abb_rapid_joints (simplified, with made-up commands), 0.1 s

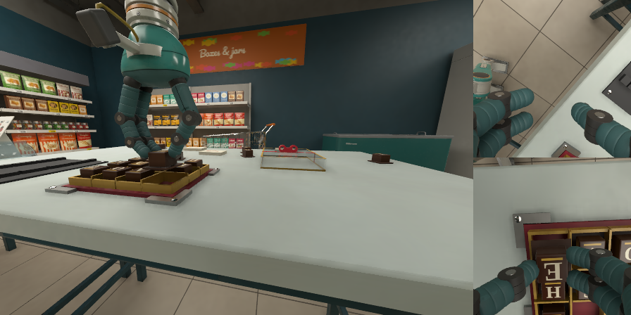R joints 146 35 -99 97 119 -72 14, 427 62 66, -1 1 -100, 33 94 1, 22, tips 0 -20 145, 12 20 146, -12 20 146. L joints 115 110 -65 123 -66 99 58, 381 362 133, 0 1 -100, 97 26 0, 32, tips 0 25 145, 12 -24 147, -12 -24 146. Torso joints 363. Base. Head -8 10. Camera 185 -13 92, 98 -14 -17, -14 -99 0
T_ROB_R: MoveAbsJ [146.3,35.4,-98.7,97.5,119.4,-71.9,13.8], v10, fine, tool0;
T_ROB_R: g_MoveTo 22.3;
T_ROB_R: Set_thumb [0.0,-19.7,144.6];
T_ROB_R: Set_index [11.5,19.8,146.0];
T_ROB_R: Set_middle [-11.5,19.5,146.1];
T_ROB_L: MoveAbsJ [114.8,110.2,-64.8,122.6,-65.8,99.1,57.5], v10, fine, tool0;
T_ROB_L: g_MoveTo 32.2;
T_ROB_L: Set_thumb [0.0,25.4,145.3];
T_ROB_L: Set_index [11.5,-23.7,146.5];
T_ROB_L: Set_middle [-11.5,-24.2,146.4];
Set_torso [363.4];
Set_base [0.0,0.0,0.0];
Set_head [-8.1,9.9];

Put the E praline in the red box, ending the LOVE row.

T_ROB_R: MoveAbsJ [146.1,35.4,-98.7,97.7,119.2,-71.7,13.9], v10, fine, tool0;
T_ROB_R: g_MoveTo 7.6;
T_ROB_R: Set_thumb [0.0,-3.9,138.7];
T_ROB_R: Set_index [11.5,7.0,141.9];
T_ROB_R: Set_middle [-11.5,5.8,141.2];
T_ROB_L: g_MoveTo 31.9;
T_ROB_L: Set_thumb [0.0,25.5,145.3];
T_ROB_L: Set_index [11.5,-23.8,146.5];
T_ROB_L: Set_middle [-11.5,-24.3,146.4];
